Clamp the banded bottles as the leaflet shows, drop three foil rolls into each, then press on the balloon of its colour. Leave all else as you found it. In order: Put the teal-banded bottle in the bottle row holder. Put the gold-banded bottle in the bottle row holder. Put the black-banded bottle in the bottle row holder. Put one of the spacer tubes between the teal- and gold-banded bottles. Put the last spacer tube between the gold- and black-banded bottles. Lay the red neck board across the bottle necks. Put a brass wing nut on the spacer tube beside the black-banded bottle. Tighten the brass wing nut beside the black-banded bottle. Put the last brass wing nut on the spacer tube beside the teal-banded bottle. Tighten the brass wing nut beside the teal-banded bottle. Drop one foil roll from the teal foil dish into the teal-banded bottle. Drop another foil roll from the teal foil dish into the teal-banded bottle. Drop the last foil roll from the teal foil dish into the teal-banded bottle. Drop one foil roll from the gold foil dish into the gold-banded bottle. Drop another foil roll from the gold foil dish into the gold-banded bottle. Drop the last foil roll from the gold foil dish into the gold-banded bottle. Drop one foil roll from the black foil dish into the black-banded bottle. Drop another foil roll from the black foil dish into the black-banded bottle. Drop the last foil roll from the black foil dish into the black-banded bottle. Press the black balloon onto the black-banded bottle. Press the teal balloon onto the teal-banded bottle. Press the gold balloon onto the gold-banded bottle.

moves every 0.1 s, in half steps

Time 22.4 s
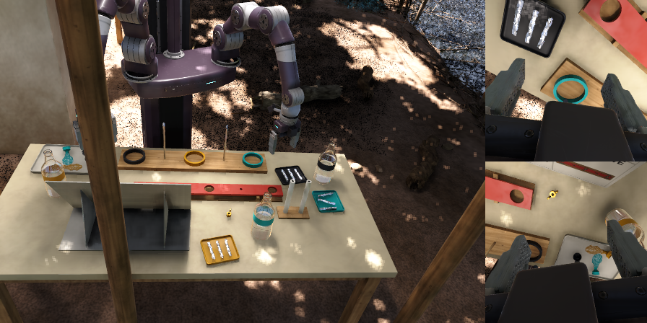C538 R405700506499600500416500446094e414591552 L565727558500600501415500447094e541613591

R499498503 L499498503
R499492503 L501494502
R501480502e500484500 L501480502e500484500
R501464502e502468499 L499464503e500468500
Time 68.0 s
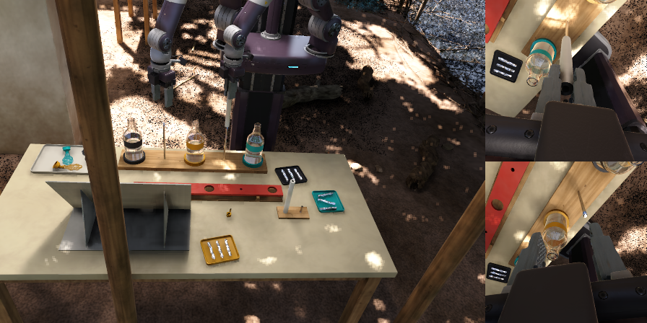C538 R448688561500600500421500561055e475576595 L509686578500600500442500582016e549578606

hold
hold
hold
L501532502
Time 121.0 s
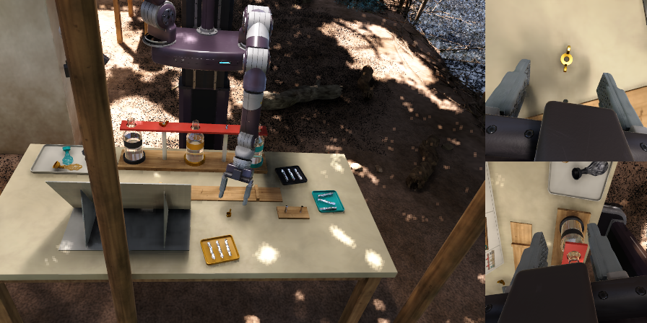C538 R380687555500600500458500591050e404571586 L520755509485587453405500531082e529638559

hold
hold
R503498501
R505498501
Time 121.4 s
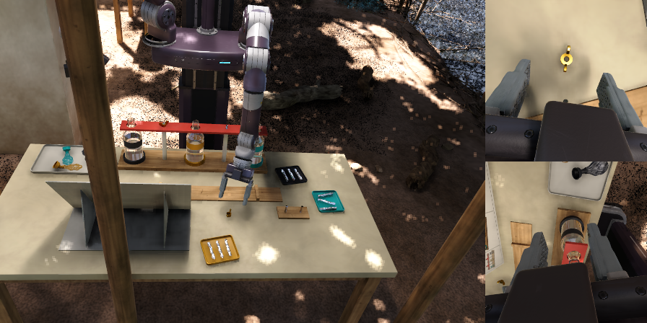C538 R380687555500600500458500591050e404572586 L520755509485587453405500531082e529639559

hold
hold
hold
L496518489501502502460
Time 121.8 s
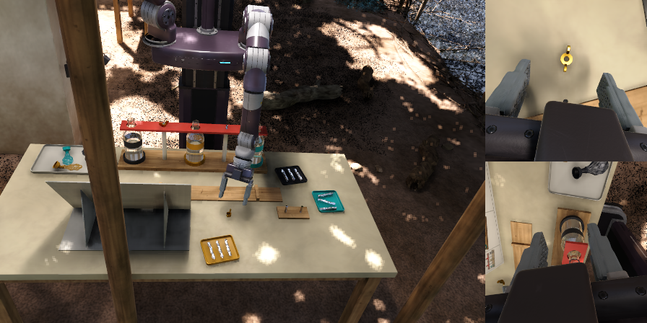C538 R380687555500600500458500591050e404571586 L520755508484587453405500531080e529639559

L491538475501502502460
L490544471500500500469
L490538471
L493528479
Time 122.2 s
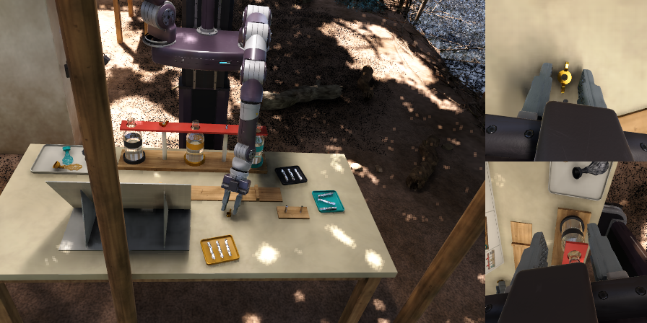C538 R380687555500600500458500591050e404571586 L517764502484587454405500532034e528650559

L497520486
L499510494
hold
hold
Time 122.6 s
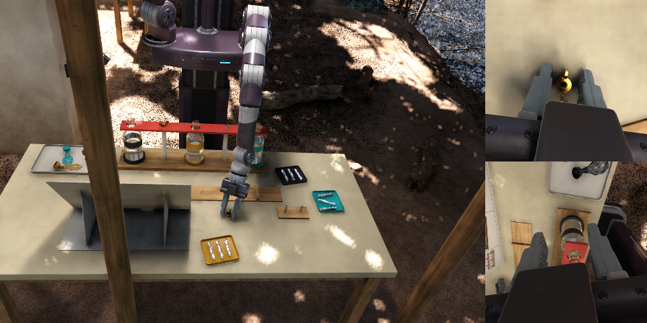C538 R380687555500600500458500591050e404571586 L517766501484587453405500532034e527654560

L501498502500500500466
hold
hold
hold
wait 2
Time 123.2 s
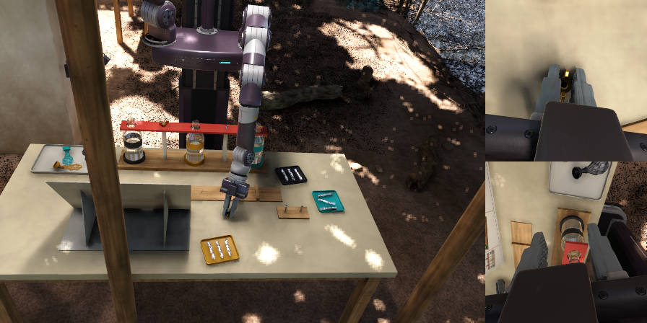C538 R380687555500600500458500591050e404571586 L517766501484587453405500532017e527654560

L500466507500506500500
L498432517501514497500
L497414539504522495500
L493414564506532494500
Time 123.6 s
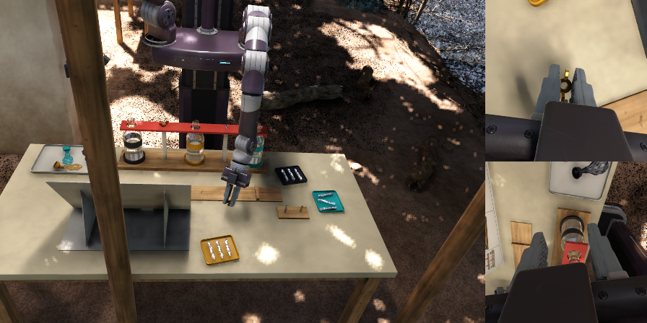C538 R380687555500600500458500591050e404571586 L516753506481588456410502543017e528640558

L491418581506536494500
L491424588507536496500
L490428591506536499500
L487432595506536499500
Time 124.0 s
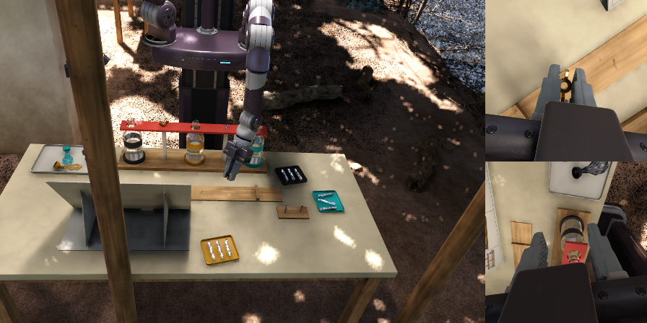C538 R380687555500600500458500591050e404572586 L514737523473590465424503565017e530619560

L487434597504536500500
L487436597503536501500
L486440600504536502500
L487442602503536505500
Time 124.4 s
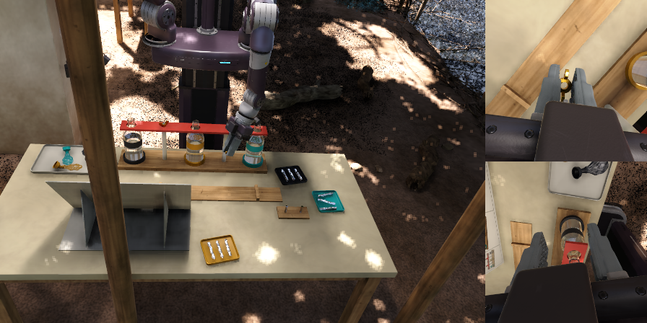C538 R380687555500600500458500591050e404572586 L511723544466590474443502582017e531604565

L485446603503534505500
L483448604501532506500
L484450606500530507500
L484454606500530507500
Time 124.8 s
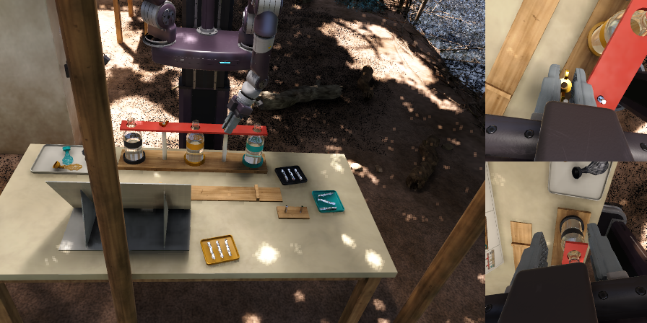C538 R380687555500600500458500591050e404572586 L508713565457589482462500593017e533593573

L486462596500526507500
L487472579500520507500
L492484546500512507500
L498494517
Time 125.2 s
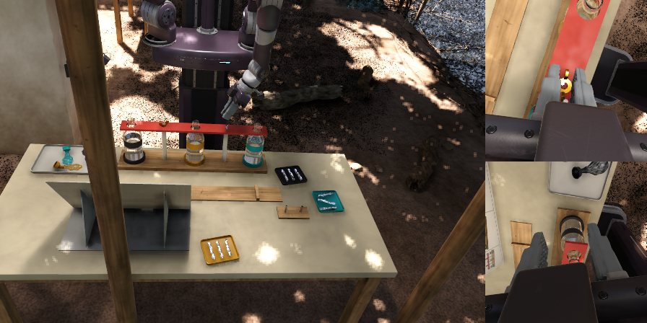C538 R380687555500600500458500591050e404572586 L506708578452587487474500597017e535588577

hold
hold
hold
hold
L502498503
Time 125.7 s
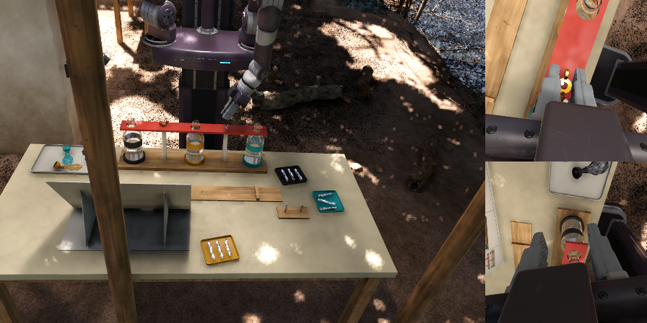C538 R380687555500600500458500591050e404572586 L506708578451586487474500597017e535589577

L502500503
L502500503
hold
hold
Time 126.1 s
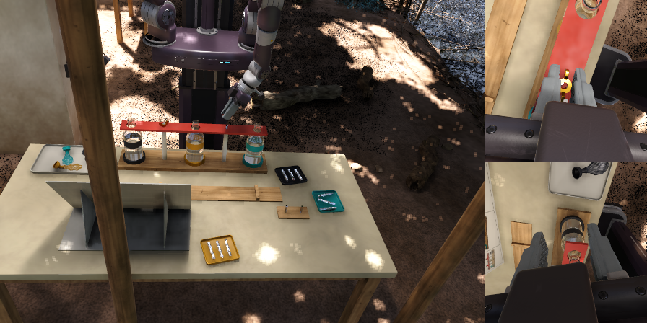C538 R380687555500600500458500591050e404572586 L506708578451586487474499597017e535589577

L504512502
L505528504499500498500
L505532501
L504528502
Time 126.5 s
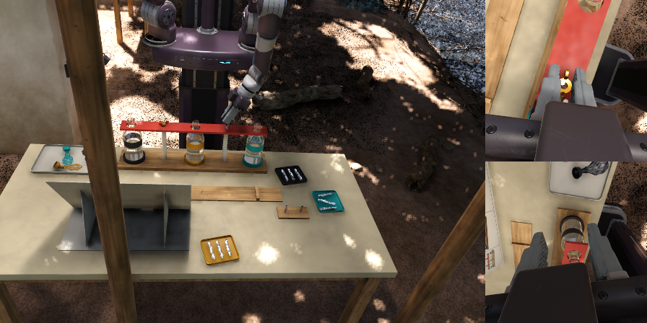C538 R380687555500600500458500591050e404572586 L506713578452587487474500597017e536594575

L504516502
L502504503
hold
hold
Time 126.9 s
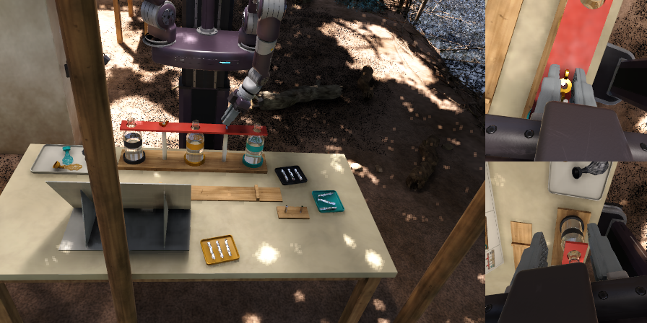C538 R380687555500600500458500591050e404572586 L506715578452587487474500597017e536596574

hold
hold
hold
L500498500
hold
